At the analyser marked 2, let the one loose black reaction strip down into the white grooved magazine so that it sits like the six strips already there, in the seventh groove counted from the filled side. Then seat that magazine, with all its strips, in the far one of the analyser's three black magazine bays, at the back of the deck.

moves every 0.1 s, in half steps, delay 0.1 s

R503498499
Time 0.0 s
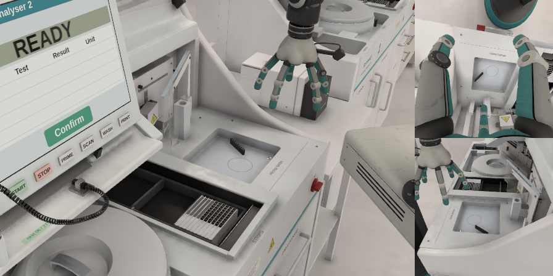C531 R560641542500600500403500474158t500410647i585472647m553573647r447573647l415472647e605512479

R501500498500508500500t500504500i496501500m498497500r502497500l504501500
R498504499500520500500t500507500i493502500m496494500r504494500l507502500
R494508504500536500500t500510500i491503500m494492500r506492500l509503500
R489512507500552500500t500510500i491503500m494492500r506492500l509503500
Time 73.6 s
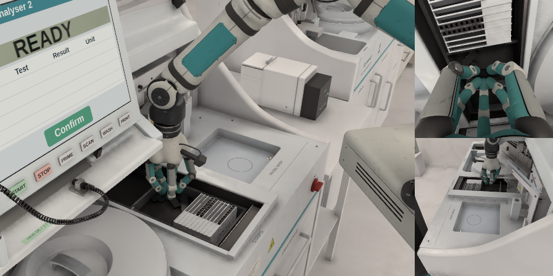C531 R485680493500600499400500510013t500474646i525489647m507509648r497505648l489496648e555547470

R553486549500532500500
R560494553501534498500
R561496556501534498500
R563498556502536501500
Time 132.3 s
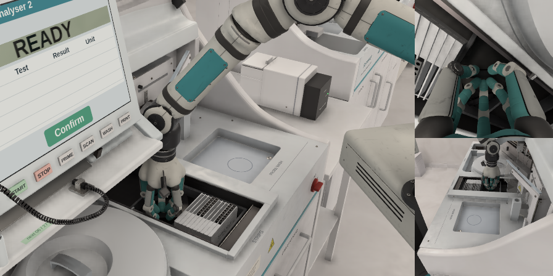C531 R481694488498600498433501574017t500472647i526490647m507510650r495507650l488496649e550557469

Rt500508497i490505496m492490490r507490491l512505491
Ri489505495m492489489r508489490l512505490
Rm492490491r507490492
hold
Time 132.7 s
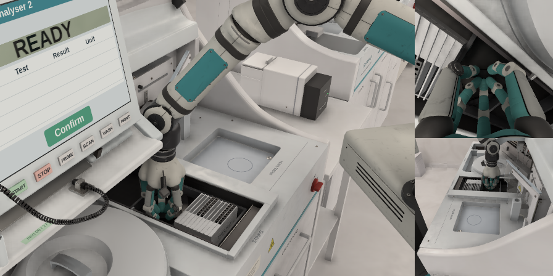C531 R481694488498600498433501574014t500473647i525490647m507509648r496505648l490496648e550557469

Rr507491493
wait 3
R503494499
R503486499
R502476501
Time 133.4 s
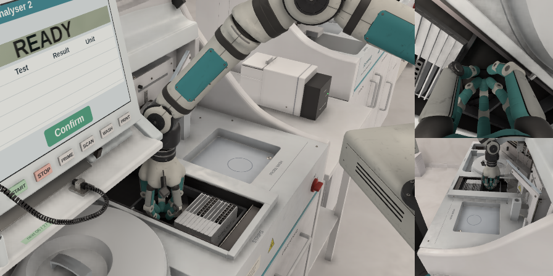C531 R481694488498600497433501574013t500474647i525489647m507509648r496505648l490496648e550557469

R504470501
R506466502
R504466501
R504478501
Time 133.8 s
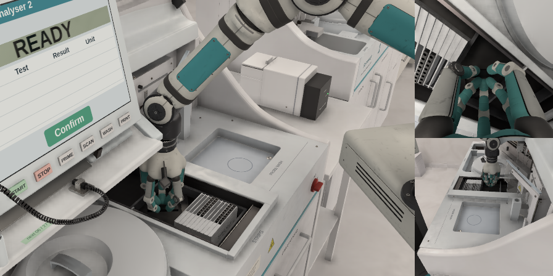C531 R482688489498600498433501574013t500474647i525489647m507509648r496505648l490496648e552553469

hold
hold
hold
R509484505501492498500
R517470512503482499500
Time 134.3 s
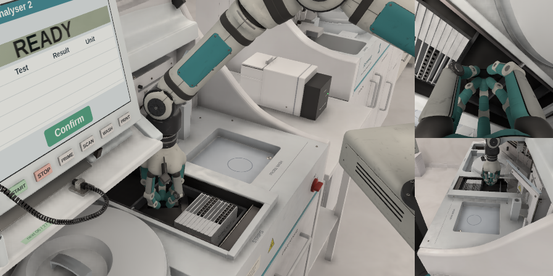C531 R482686489498600498433501574013t500474647i525489647m507509648r496505648l490496648e553551469

R524462521504474499500
R530462530503468497500
R540474538503458499500
R550486545500448500500
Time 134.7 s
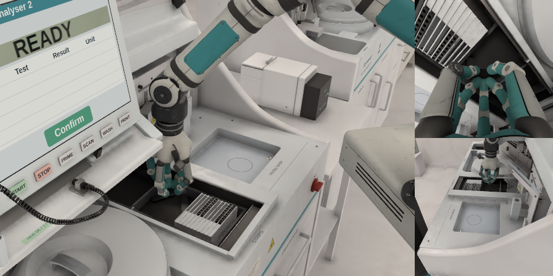C531 R486679494500600500420500560013t500474647i525489647m507509648r496505648l490497648e557545470

R556492550500444500500
R560496553500442500500
R561498554500440500500
R561498556501440498500
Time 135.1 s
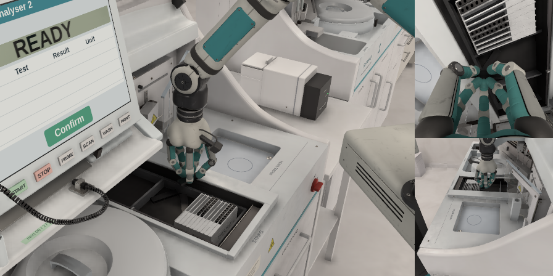C531 R498677505500600500402500522013t500474647i525489647m507509648r496505648l490496648e562540476

R561498556503440499500
R561500554500440500500
R560500553500440500500
R559500555500442500500
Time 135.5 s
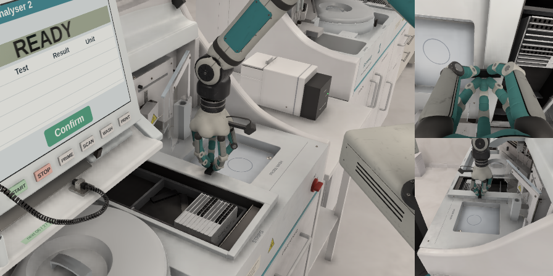C531 R511678518500600500403500475013t500474647i525489647m507509648r496505648l490496648e568538483

R558502557500442500500
R558506557502440501500
R558508559503440499500
R558508559501440498500
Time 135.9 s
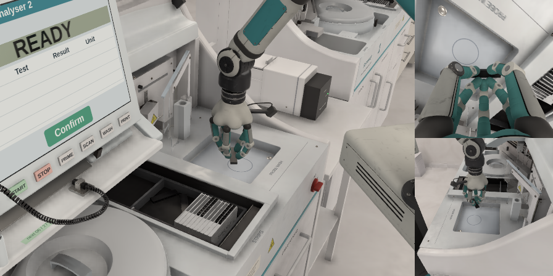C531 R524679531500600500424500435013t500474647i525489647m507509648r496505648l490496648e574537490

R555510560500440500500
R555510560500440500500
R555508560502440501500
R554508557502442501500
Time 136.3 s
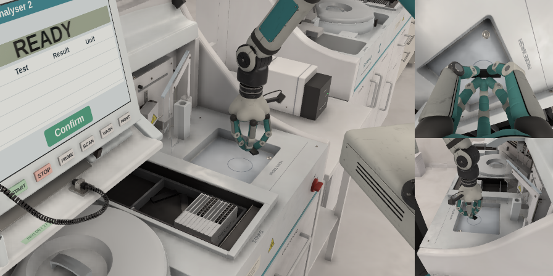C531 R536681545500600499461500408013t500474647i525489647m507509648r496505648l490496648e580539498

R550508552500448500500
R542506543500454500500
R532504530502466501500
R521502518503480499500
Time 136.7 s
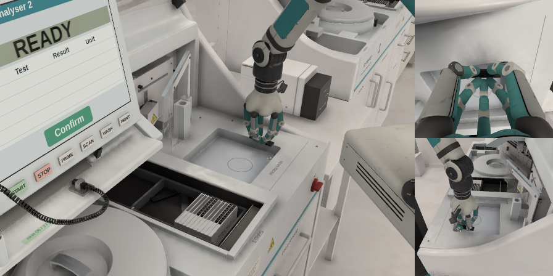C531 R546683557500600499501499400013t500474647i525489647m507509648r496505648l490496648e585541505

R510500508501490498500
R504498501
hold
hold
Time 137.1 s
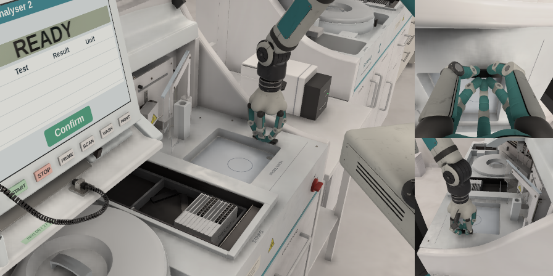C531 R549684559501600500511500401013t500474647i525489647m507509648r496505648l490496648e586542506

R503500499
R504502499
R504504499
R503504497l511504493
Rt500503498i495504497m497497496r501498497l503501496
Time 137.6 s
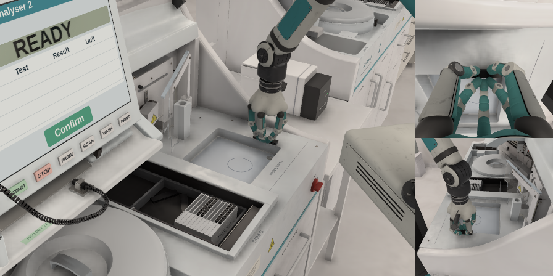C531 R549685559501600500511500401013t500474647i525489647m507509648r496505648l490496648e586543507

Rt500496499i503502498m507510498r491512499l488496498
R503498499t500492500i508500500m513518499r483523500l479493499
Rt500491501i509499501m513517500r485521500l479493500
Ri507498501m510513501
